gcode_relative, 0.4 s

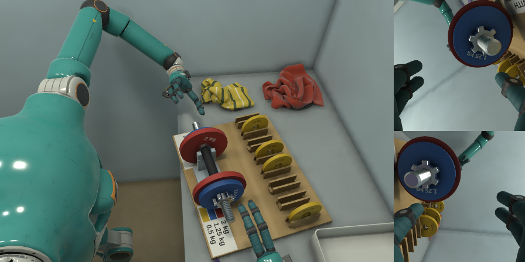R 491 -100 172, -19 98 0, -15 -3 99, 96, tips 0 -57 146, 12 56 147, -12 56 146. L 398 308 158, 19 -98 0, 65 13 -75, 95, tips 0 57 146, 12 -56 147, -12 -56 146. Base. Camera 349 -384 826, 7 65 -76, 99 -12 -1

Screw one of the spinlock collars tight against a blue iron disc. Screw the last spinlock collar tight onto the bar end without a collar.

T1 G91 G1 X0.7 Y-1.6 Z39.0 A0.0 B0.0 C0.0 S95.2
T2 G91 G1 X0.2 Y1.5 Z38.3 A0.0 B0.0 C0.0 S95.2
